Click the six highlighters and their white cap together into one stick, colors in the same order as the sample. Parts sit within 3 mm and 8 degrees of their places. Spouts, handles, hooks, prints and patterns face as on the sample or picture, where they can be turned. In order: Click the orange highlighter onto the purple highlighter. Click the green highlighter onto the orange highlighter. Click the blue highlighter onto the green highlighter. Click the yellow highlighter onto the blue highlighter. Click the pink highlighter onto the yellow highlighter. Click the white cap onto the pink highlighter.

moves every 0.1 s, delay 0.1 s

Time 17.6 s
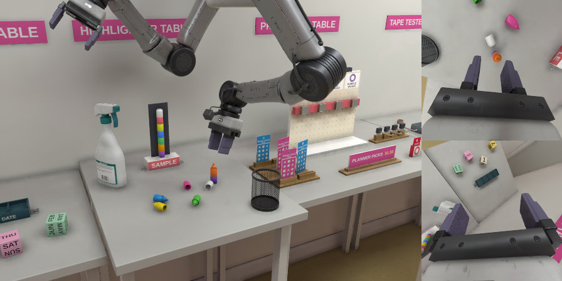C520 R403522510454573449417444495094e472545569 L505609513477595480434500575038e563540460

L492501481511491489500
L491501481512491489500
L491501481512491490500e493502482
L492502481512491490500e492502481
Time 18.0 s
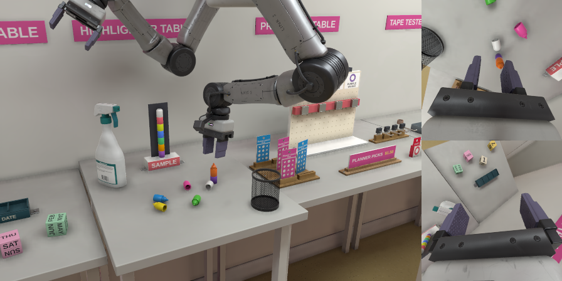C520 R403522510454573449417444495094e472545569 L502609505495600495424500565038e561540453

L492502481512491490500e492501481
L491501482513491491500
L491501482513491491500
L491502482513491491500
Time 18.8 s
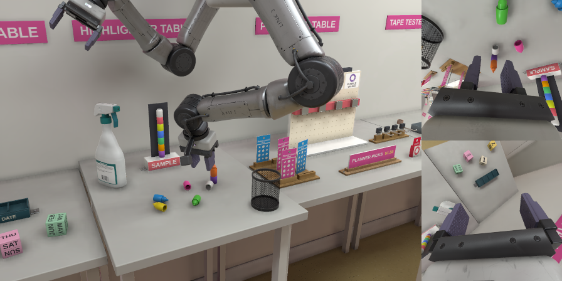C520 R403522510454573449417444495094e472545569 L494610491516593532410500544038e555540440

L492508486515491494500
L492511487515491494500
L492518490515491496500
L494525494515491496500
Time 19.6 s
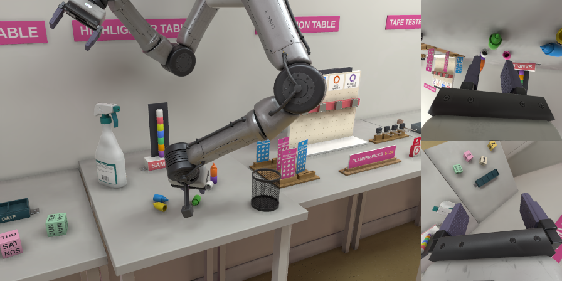C520 R403522510454573449417444495094e472545569 L489625483516571569402500522038e546544438

hold
hold
L500500501
hold
L500502502
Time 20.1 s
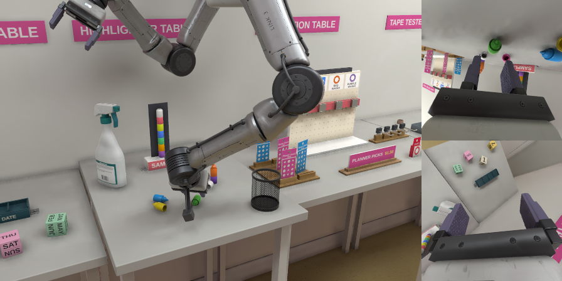C520 R403522510454573449417444495094e472545569 L489626483515571569402500522038e546544438

L501507505
L501512508
L501516510501501500500
L501515510
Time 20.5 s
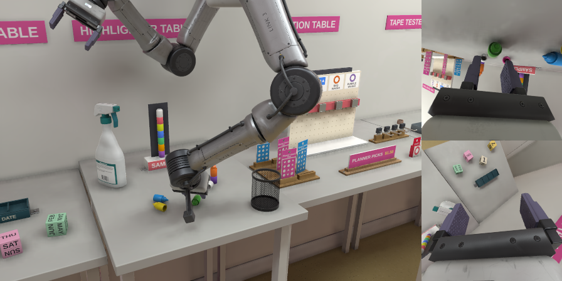C520 R403522510454573449417444495094e472545569 L490629486516571569402500522038e544546441

L502512508500500500500
L502508504
L500503501
hold
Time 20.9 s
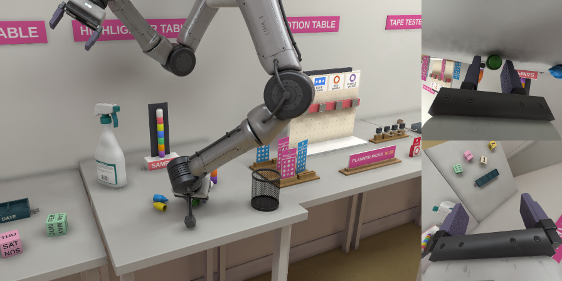C520 R403522510454573449417444495094e472545569 L490634489516570569403500523038e543547443

L500500500500500500462
hold
hold
hold
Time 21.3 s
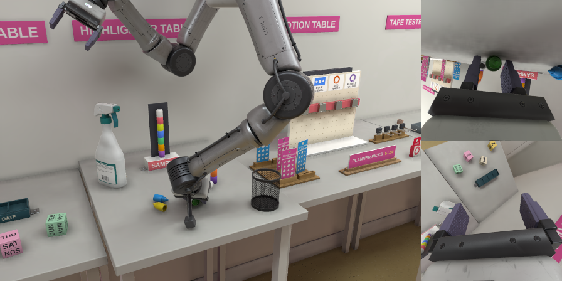C520 R403522510454573449417444495094e472545569 L490634489516570569403500523032e543547443

hold
hold
hold
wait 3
L500484500
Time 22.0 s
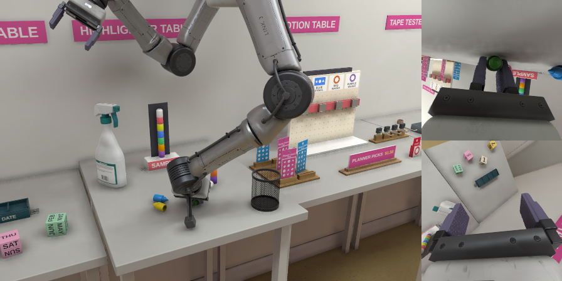C520 R403522510454573449417444495094e472545569 L490634489516570569403500523021e543547443

L501470501498501500500
L503469503493504501500
L504475508487507503500
L505483511485508505500
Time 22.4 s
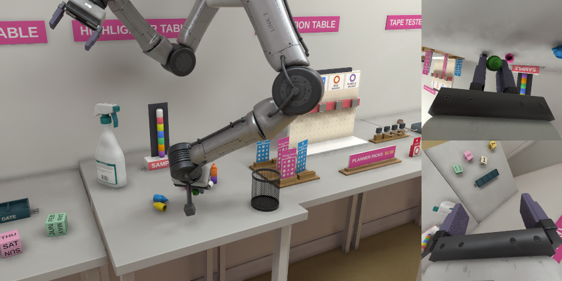C520 R403522509454573449417444495094e472545569 L491623489518576563404500526021e549543440

L507490511484508505500
L507494511484508506500
L506495513485508506500
L506496513485509506500
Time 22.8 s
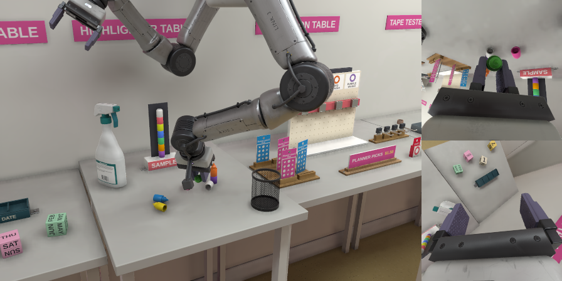C520 R403522510454573449417444495094e472545569 L494619494517590541407500538021e553543444

L507496512484509507500
L507496513485508508500
L507496513485508508500
L506496513485508508500
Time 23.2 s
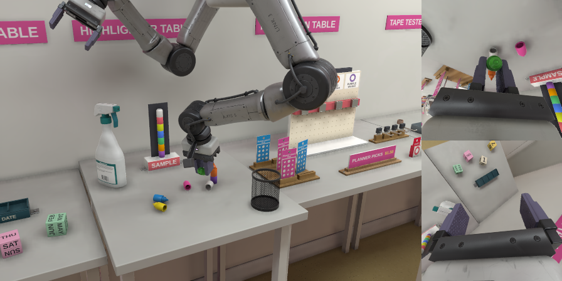C520 R403522510454573449417444495094e472545569 L497617500510598518413500549021e556542451

L505496513486508509500
L505496513486509510500
L505495513486509510500
L505495513487509510500
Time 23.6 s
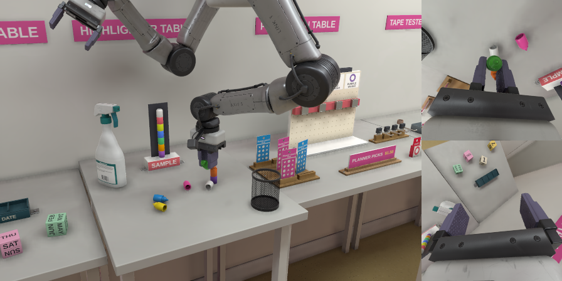C520 R403522510454573449417444495094e472545569 L499615506497600496420500560021e559542458

L505496512487508511500
L505496512487508511500
L505496513488508511500
L504496513488509512500e500501508
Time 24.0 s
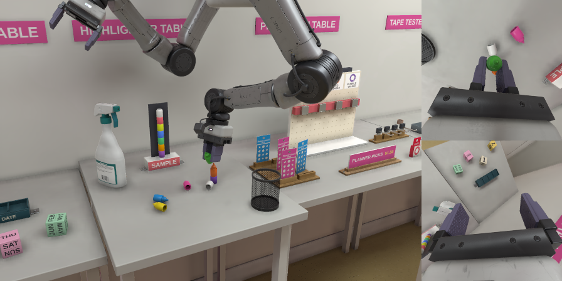C520 R403522510454573449417444495094e472545569 L501613511480596479428500569021e561541464

L503497512488509513500
L503498511489508513500
L503500511490508513500
L503503510490508513500
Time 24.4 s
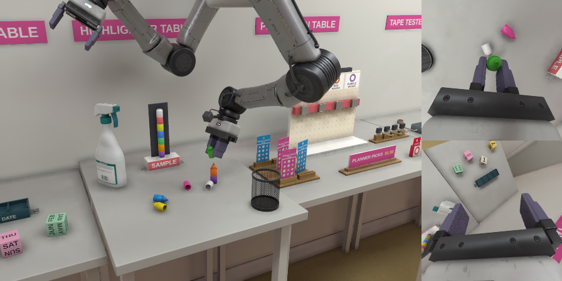C520 R403522510454573449417444495094e472545568 L503612516459585467437500578021e561542467

L501507509491508513500
L500511506493507510500
L500512502495504506500
L500508500498502503500
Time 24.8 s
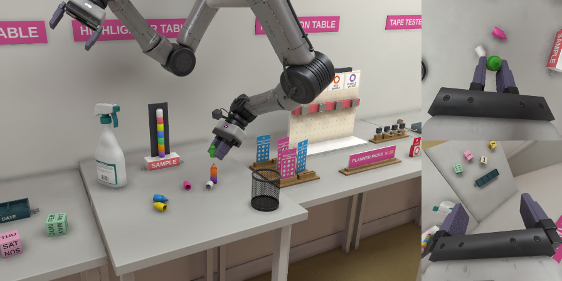C520 R403522510454573449417444495094e472545568 L503616519442573463446500584021e557544470

hold
hold
hold
L501504500
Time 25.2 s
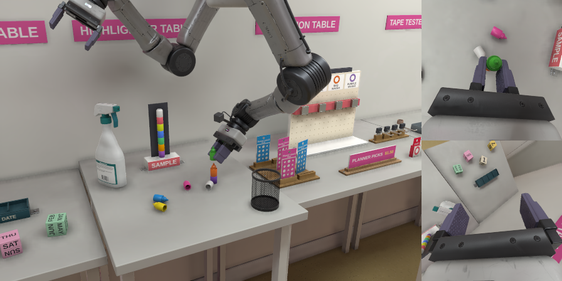C520 R403522510454573449417444495094e472545568 L503617519441571463447500585021e557544470

L502508500
L501511500
L500512500
L500511500
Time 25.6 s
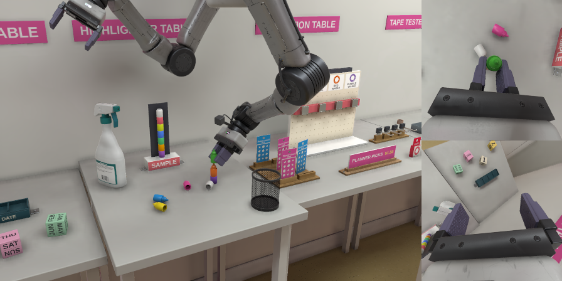C520 R403522510454573449417444495094e472545568 L504620519441571463447500585021e556545471

L500509500
L500507500
L500506500
L500506499
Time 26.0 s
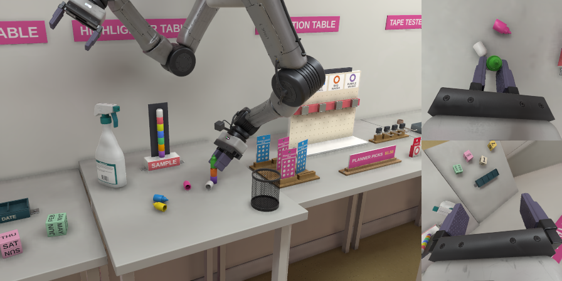C520 R403522510454573449417444495094e472545568 L504625519441571462447500585021e553546473

L501507498500500499500
L501507497
hold
hold
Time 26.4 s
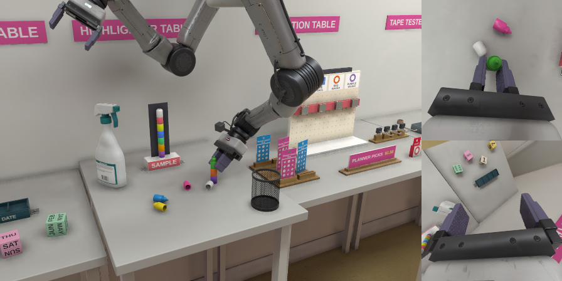C520 R403522510454573449417444495094e472545569 L504625519440570462447500585021e553546473

hold
L501504499
L500500500500500499500
L500492499
L499485498
L495482492
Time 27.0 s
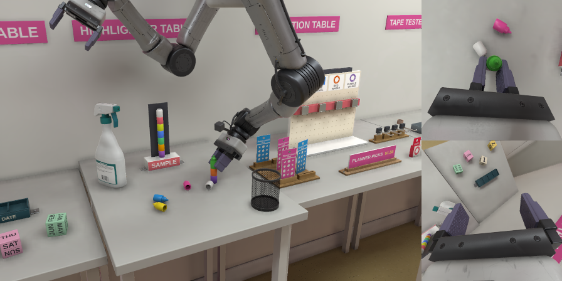C520 R403522510454573449417444495094e472545568 L504623519441571462447500585021e555545472

L489483486e503498482
L486488480
L485493478
L485497478
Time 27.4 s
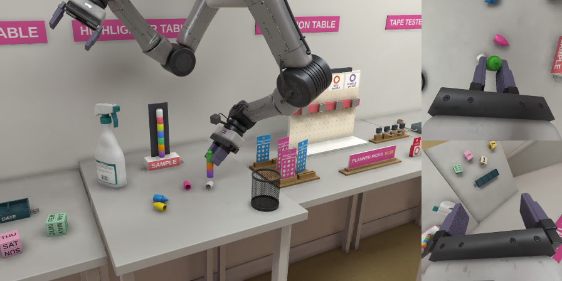C520 R403522510454573449417444495094e472545568 L500617514441571462447500585021e556545466

L484498477
L483499477
L484500477
L484501478
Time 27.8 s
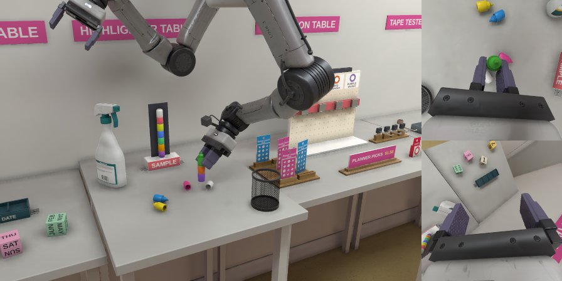C520 R403522510454573449417444495094e472545568 L492616503441571462447500585021e554545456

L484501477
L484503478e491501482
L485506479
L488512482
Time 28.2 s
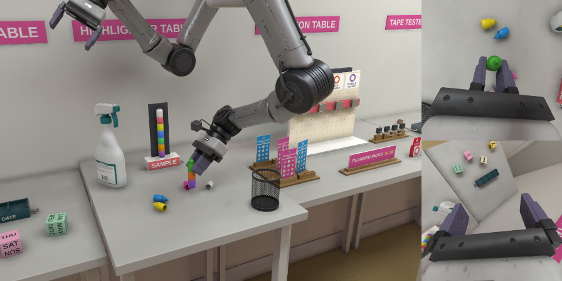C520 R403522510454573449417444495094e472545568 L485617493441571462447500585021e551545449

L492518488
L496518494
L498514498
L500508500
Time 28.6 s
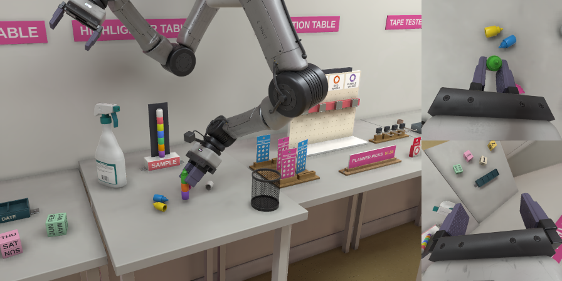C520 R403522510454573449417444495094e472545568 L482624489440571462447500585021e547547449

hold
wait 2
L500501500500500500510
L500501500500500500509
hold
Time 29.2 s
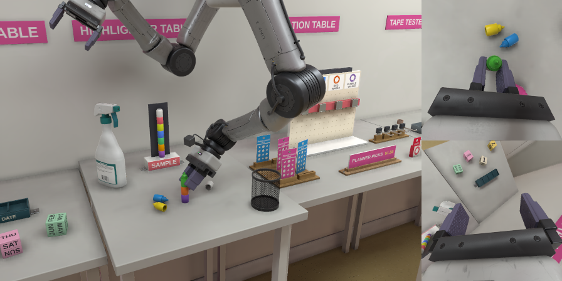C520 R403522510454573449417444495094e472545569 L482625489440571462446500584021e547547450

hold
L500500500
hold
L501497501
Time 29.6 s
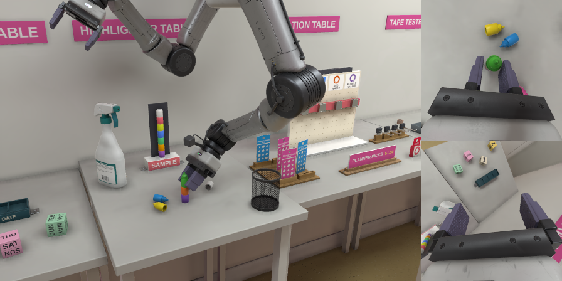C520 R403522510454573449417444495094e472545568 L482625489441571462446500584030e547547450

L504486503
L508473505
L511462507501502498497e516488488
L509458507502505497500e514488484
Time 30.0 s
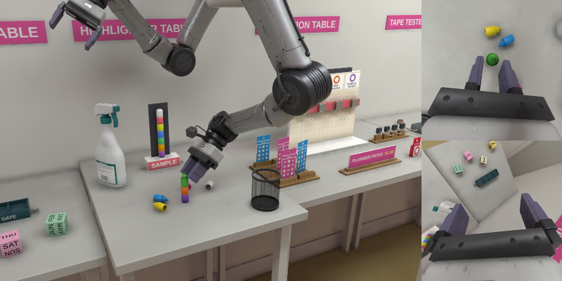C520 R404522510454573449417444495094e472545569 L485615491441572463447500585030e552544447

L501466504503508495500e506491481
L494479501504512492500
L487490499504514490500
L485498498504514490500
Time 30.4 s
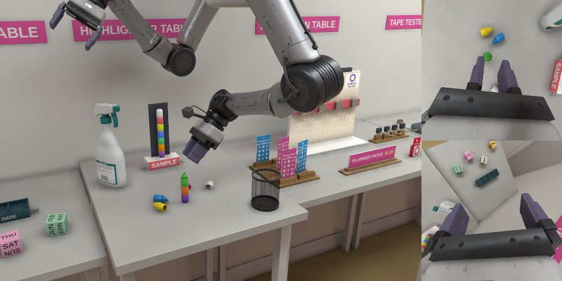C520 R403522510454573449417444495094e472545569 L484605492444579475459500591027e553541440

L485502498504514490500
L485504497503514490500
L485506497503514489500
L485507497502514489500
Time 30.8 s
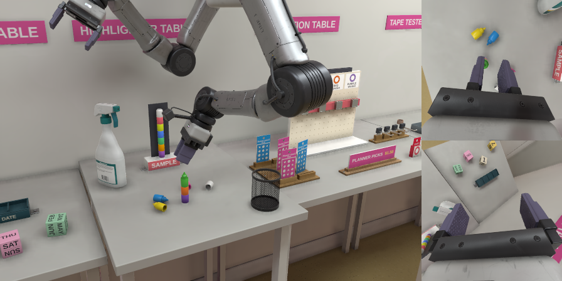C520 R403522510454573449417444495094e472545569 L478606491453588489479501598027e544542431

L485507497501514489500
L486507497501514489500
L486508496501514489500
L487510495500514489500e466501487
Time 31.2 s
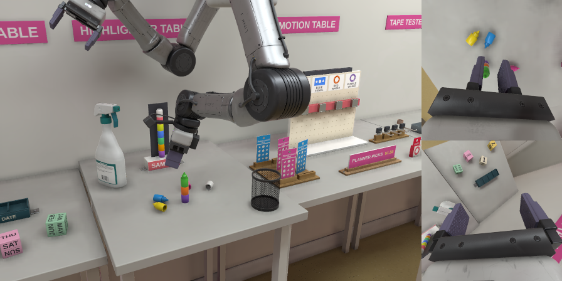C520 R403522510454573449417444495094e472545569 L471609489469595501503500600027e528543423

L488513496499514489500e466502492
L489517497498514489500e468503497
L491527497498513489500
L493535497498512490500
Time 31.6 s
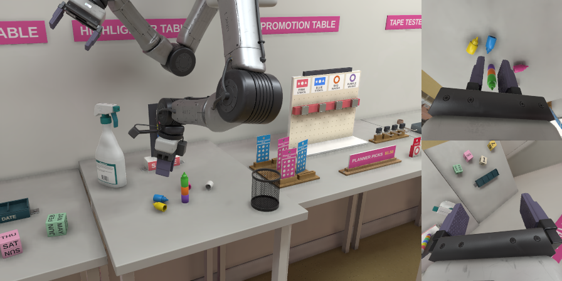C520 R403522510454573449417444495094e472545569 L466615488483598503522501598027e518544421

L495533499499508494500
L498526500499504497500
L501515500
hold
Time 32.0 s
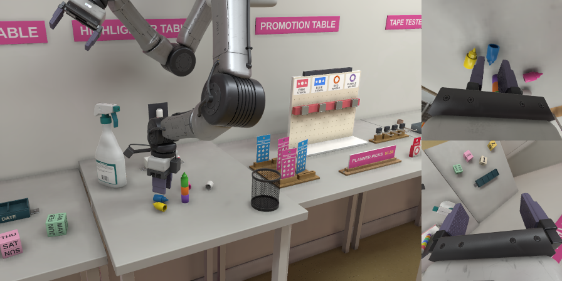C520 R403522510454573449417444495094e472545569 L465629487491600502531500595027e510547425

hold
hold
L499505500
L498510500
L498514501500501499500
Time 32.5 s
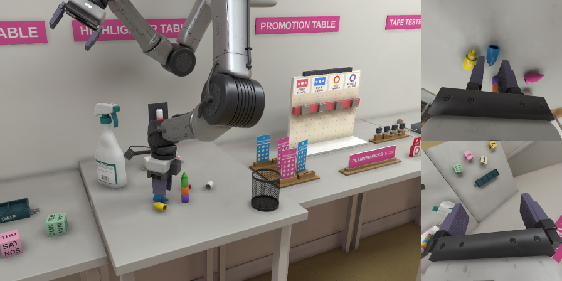C520 R403522510454573449417444495094e472545569 L464630487491600502531501595027e510548426

L499516501
L499514501
L499510500
hold
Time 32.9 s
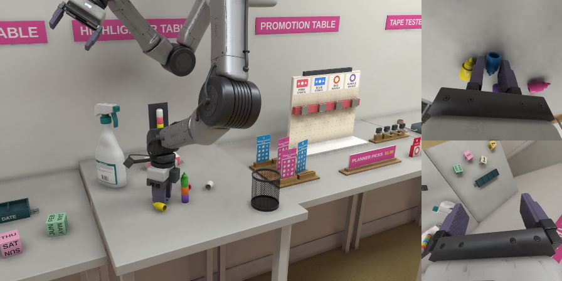C520 R403522510454573449417444495094e472545569 L464636488492600502532500595027e509549429

hold
L500500500
L500500500501500500473
hold
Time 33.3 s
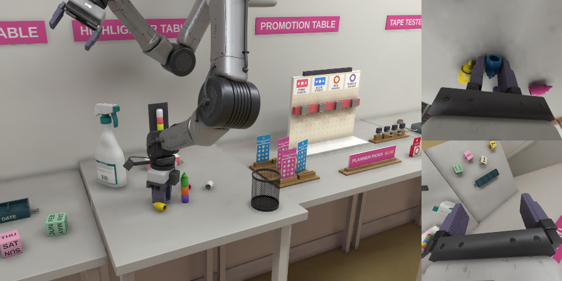C520 R403522510454573449417444495094e472545569 L464637487492600503532500595027e509549429

L500500500
hold
hold
hold
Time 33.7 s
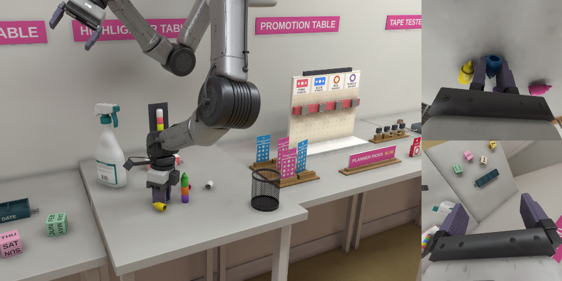C520 R403522510454573449417444495094e472545569 L464637488492600503532499595021e509549429

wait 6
L501485500
L501470501499499499500
L503466500497496493500
L505471500496493487500
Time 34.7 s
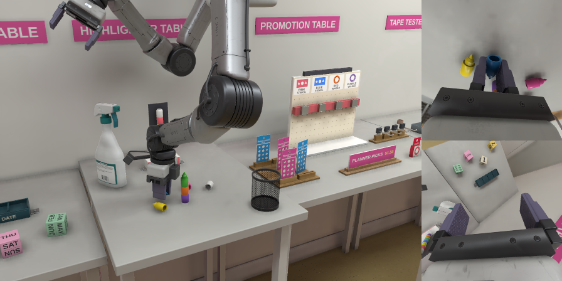C520 R403522510454573449417444495094e472545569 L464631488493600503532500595021e510548427

L506477500496492484500e489501501
L507484500496492483500
L507487501497492483500
L508488502497491483500
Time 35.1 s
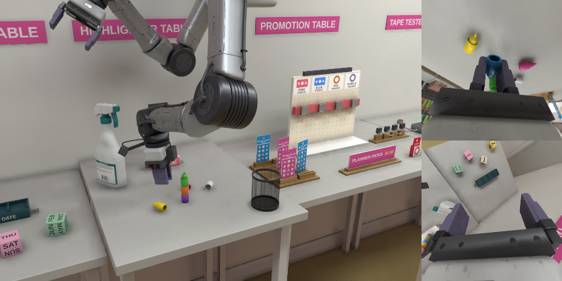C520 R403522510454573449417444495094e472545568 L467620488517598497520500598021e506548428

L508489501497491483500
L508489502498492483500
L508489502499492483500
L508489502499491483500
